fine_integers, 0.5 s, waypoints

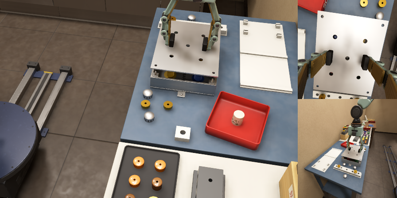R 902 65 104, 0 0 -100, -100 0 0, 117. Camera 916 -806 782, -10 66 -74, 99 17 1
90179,6471,10415,22184,-22245,4,11709

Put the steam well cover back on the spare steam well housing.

90191,6473,10002,22194,-22253,16,10766
